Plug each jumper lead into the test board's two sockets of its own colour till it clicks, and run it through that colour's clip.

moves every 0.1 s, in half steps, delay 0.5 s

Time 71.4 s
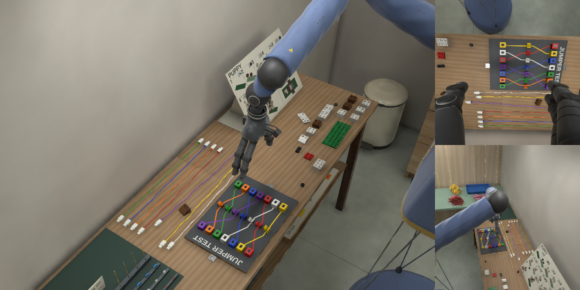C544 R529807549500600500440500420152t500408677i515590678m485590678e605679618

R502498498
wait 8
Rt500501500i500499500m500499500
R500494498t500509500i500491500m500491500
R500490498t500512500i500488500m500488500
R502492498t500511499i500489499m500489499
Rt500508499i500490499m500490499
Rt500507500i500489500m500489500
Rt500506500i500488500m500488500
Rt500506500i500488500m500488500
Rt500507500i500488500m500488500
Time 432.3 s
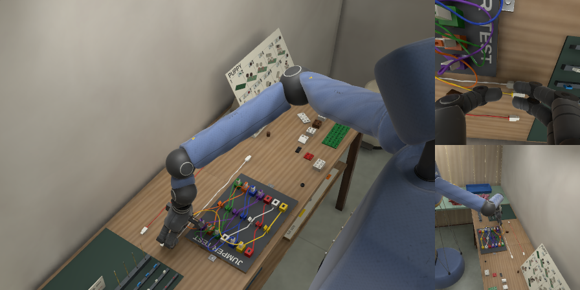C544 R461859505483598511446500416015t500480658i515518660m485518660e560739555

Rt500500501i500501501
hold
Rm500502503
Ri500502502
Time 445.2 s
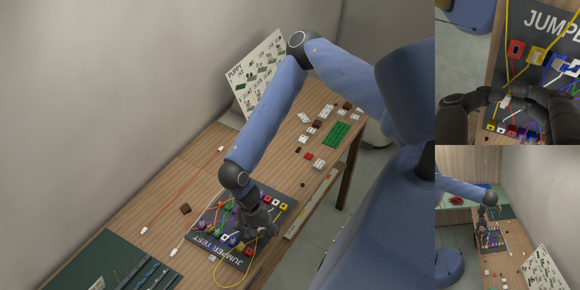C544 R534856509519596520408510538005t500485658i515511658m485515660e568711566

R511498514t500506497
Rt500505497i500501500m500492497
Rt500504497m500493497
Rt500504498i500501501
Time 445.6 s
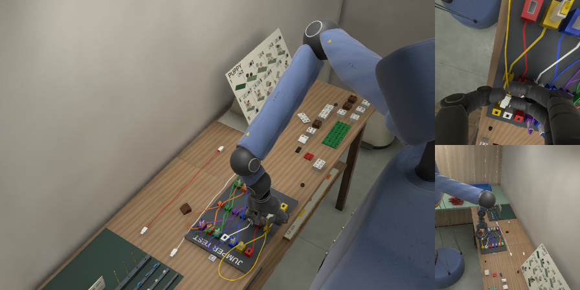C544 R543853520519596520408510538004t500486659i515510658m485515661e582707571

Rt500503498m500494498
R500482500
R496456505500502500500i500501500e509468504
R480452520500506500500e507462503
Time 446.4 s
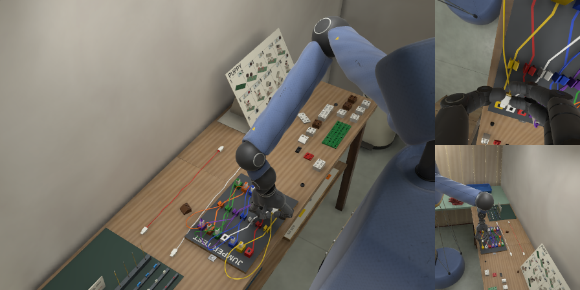C544 R545851524519596521408510538005t500485659i515511659m485515662e584703572

R529506460502506501500m500494497
R532514457
R525526467
R515526480e499524497
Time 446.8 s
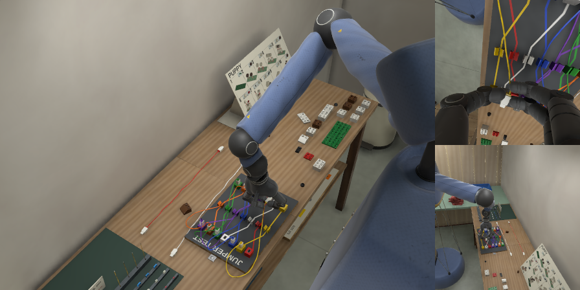C544 R538847531521596519411511544006t500485659i515512659m485514662e584700573

R506514492e500508500
Rt500503498i500501500
Rm500495498
hold
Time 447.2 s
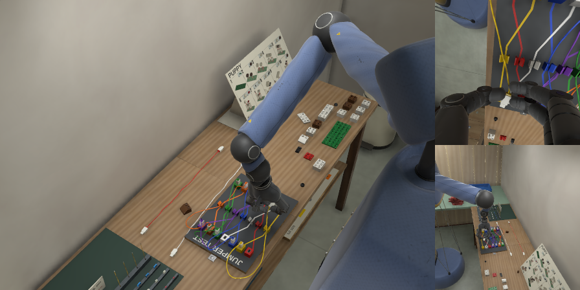C544 R544850524521596519413510548005t500485659i515512659m485514662e583705572

hold
R490504502509500489500t500504498i500499500m500494498
R482512507518500479500m500494497
R481518504514500482500
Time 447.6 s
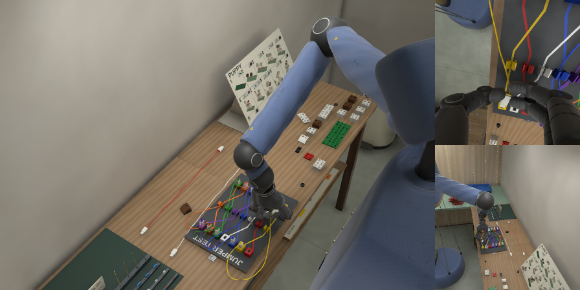C544 R545853523521596519413510548005t500485659i515512659m485514661e583706572

R491522500509500491500
R503522499
R506520496i500501500
R508510492t500503498m500495498
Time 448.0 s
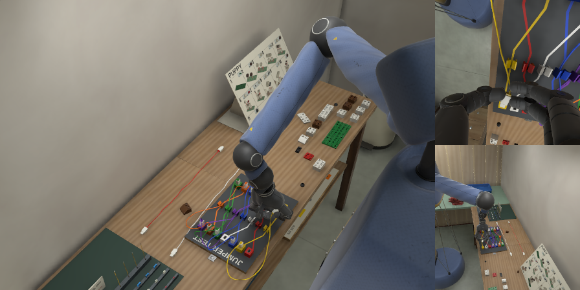C544 R544854524526594523413512548006t500485659i515512659m485514662e572708568

R507502490
R509498489t500504498
R510498487t500505497i500499500m500494497
R511498485i500498500m500493497e498500499
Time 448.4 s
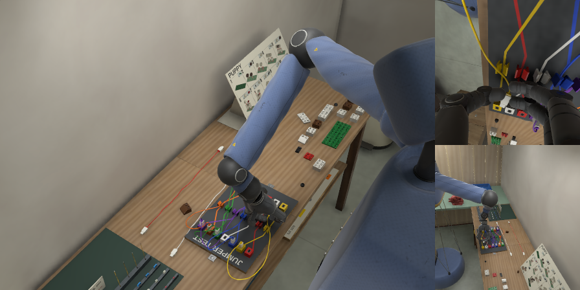C544 R543859525532591527414516549005t500485659i515511659m485514662e567713565

R511498485
R510498487
R512498488
R517498486i500499500m500494497
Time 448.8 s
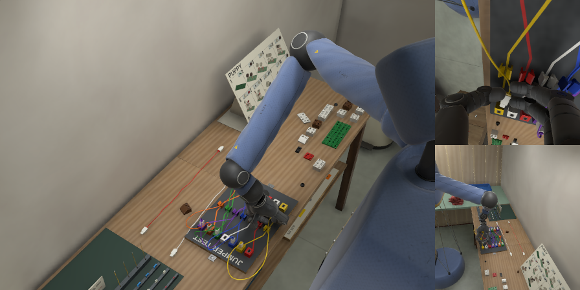C544 R545860523532591528414515549006t500485659i515513659m485514662e567713565

R521498483
hold
R505498493t500504498
Ri500499500
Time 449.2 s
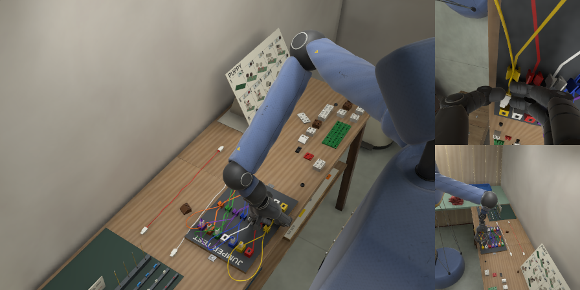C544 R547860522532591527414515549006t500485659i515512659m485514662e568713565

hold
R499498497
R496500505
R491500511500496500500
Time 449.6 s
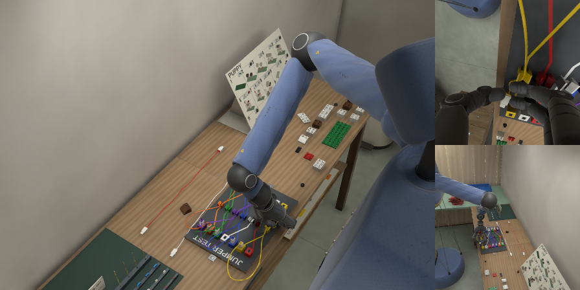C544 R550860520532591528414515549006t500485659i515512659m485514662e568714566

R488500512500494500500
R489498510500494500500i500501501
R489498506501494498500m500495498
R489498506503494499500t500503498i500502501
R488498508502492501500
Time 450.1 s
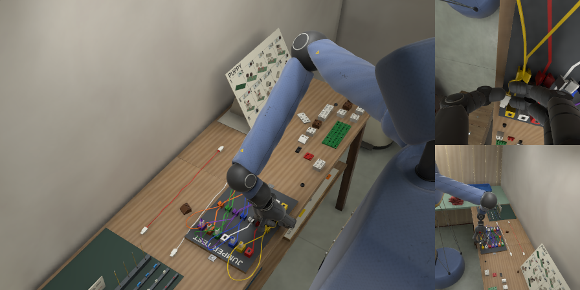C544 R549860521531591528414515548005t500485660i515511658m485514662e569714566

R488498508500492500500
hold
R496498500500498500500
hold
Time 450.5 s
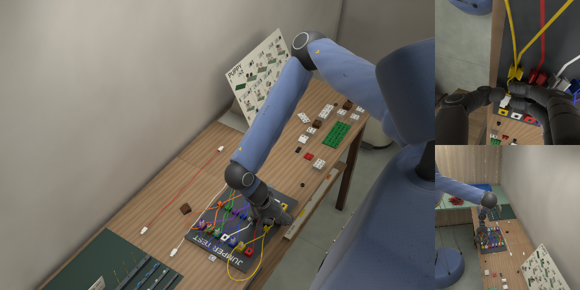C544 R547860523531591529412515544005t500485660i515510658m485514662e567713565

Rm500496498
Ri500503501
R501498494501502498500e491498496
R502498490t500502499
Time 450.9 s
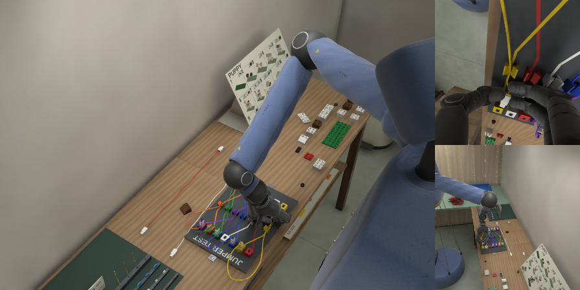C544 R545860525529591530410515541004t500485659i515510658m485514662e568713566

R503498488501504498500
R504498486t500503498m500495498
R506500487501502498500t500504498i500501501
R506500487501502498500m500494497
R506500487501504498500i500499500
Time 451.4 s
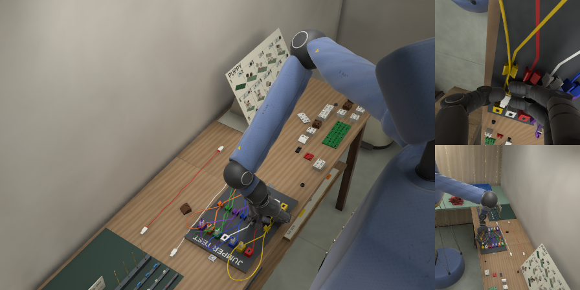C544 R545860524529591530410515542005t500485659i515511659m485514662e567712565

R507500488
R510500487501502498500t500505497
R510500487501502498500
hold
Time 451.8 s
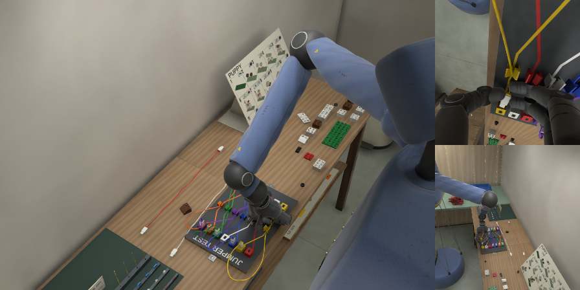C544 R546860523530591529412515545006t500485660i515512659m485514662e567713565

R501500492
hold
hold
R503500497
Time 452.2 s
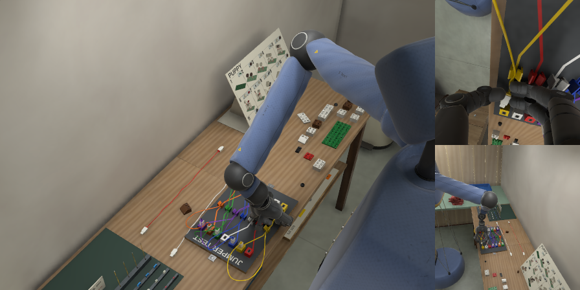C544 R547860522531591528413515548006t500485659i515512659m485514662e567713565

R505500498
R508500501
R507500503501500498500
R510498502
R510498498501502498500t500504498i500501501
hold
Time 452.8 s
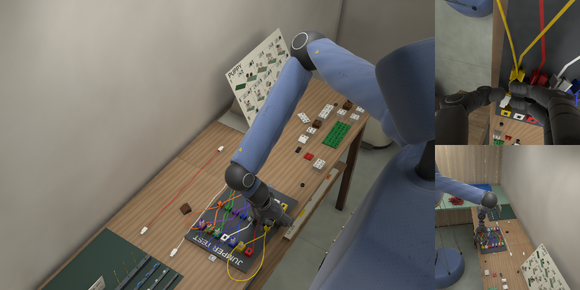C544 R548860522531591528413515548005t500485659i515512659m485514662e568713565

hold
hold
hold
R500500500
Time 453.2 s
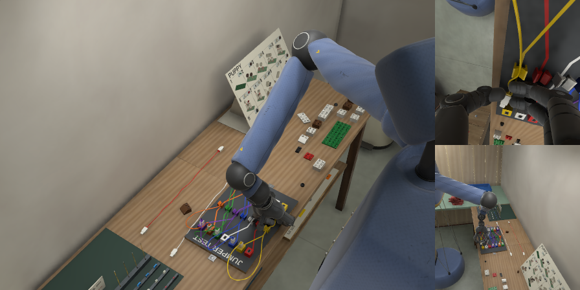C544 R550860522532591528414515548005t500485659i515511658m485514662e569714566

R498500499m500495498
R497498501
hold
R496498498
R496498498t500503498
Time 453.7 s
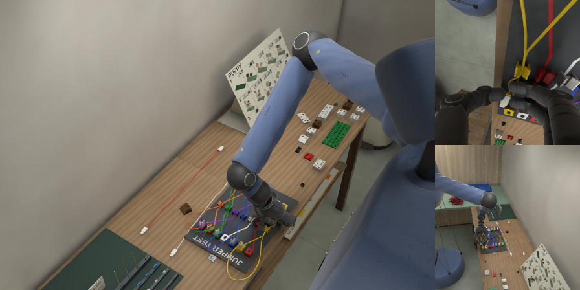C544 R550860522532590528414516549005t500485660i515511658m485514662e569714566

hold
R497498501500498500500
hold
R498498499
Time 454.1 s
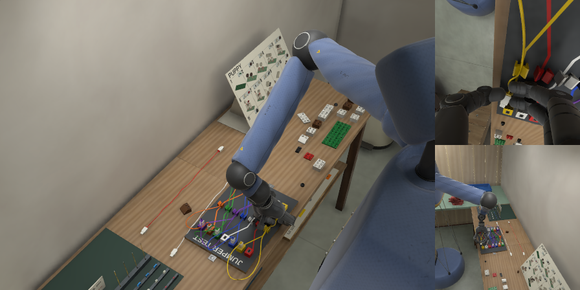C544 R549860523532590528414516549005t500485660i515511658m485514662e569713566

R498498499
R498498499502498501500
hold
R499498497500500500500
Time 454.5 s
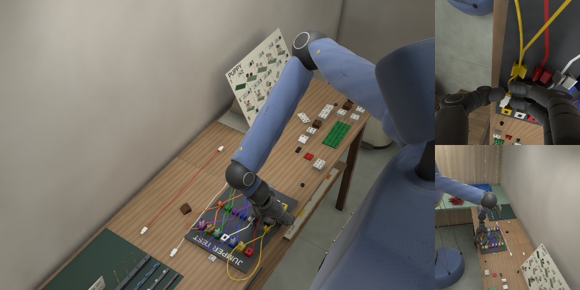C544 R549860523532591528414516548005t500485660i515511658m485514662e569713566

hold
hold
R502498501
R503498503
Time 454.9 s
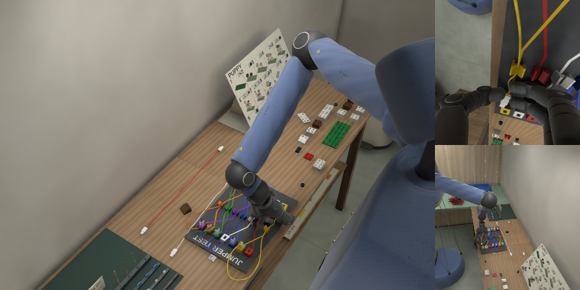C544 R548860523531590529413515547005t500485660i515511658m485514662e569713566

R503498503
R503498503
R502498505
hold
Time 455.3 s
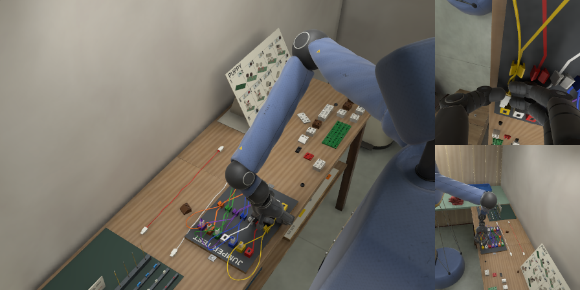C544 R548860524531591528413515547005t500485660i515511658m485514662e569713566

R502498501
hold
hold
hold
